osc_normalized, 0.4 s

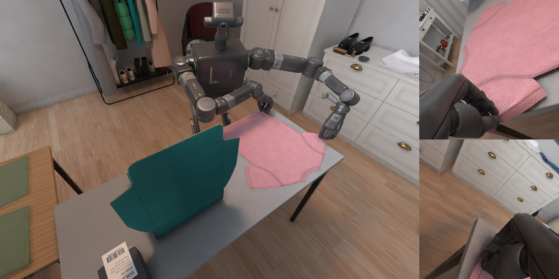R 214 235 29, -4 4 -100, -23 97 5, 0, tips 11 38 124, 18 49 125, 3 50 126, -13 47 122, -28 49 109. L 514 443 30, -1 -5 -100, -58 81 -3, 0, tips 15 -40 125, 21 -54 126, 4 -51 125, -13 -47 122, -28 -50 110. Base. Camera 1125 -310 782, -69 16 -71, 24 97 -1

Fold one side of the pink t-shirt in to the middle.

[0.008, -0.019, 0.034, 0.000, 0.000, 0.000, 1.00, 0.000, 0.000, 0.000, 0.000, 0.000, 0.000, 0.000, 0.000, 0.000, 0.000, 0.000, 0.000, 0.000, 0.000, 0.000, 0.019, -0.060, 0.124, 0.011, 0.000, -0.026, 1.00, 0.000, 0.000, 0.000, 0.000, 0.000, 0.000, 0.000, 0.000, 0.000, 0.000, 0.000, 0.000, 0.000, 0.000, 0.000, 0.000, 0.000, 0.000]
